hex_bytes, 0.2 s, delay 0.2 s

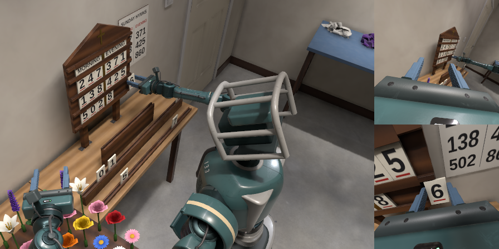R -141 975 1331, -86 17 48, 49 0 87, 49. L -268 734 545, -23 3 97, 97 0 23, 62. Base. Camera 1212, 9 68 73, 99 -13 0

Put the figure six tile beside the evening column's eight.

7E47D782080092580D9B48008008008008008006FE800800800
